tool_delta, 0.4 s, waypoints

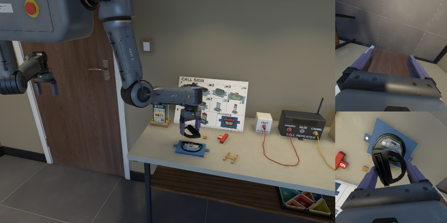R 120 568 967, 0 100 0, -92 0 -39, 77. L -709 459 1210, 0 100 0, -99 0 16, 94. Base. Camera 1416, 0 43 90, 100 -1 0

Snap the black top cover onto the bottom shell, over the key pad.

R527505526500501428489 L500500500 B500500500
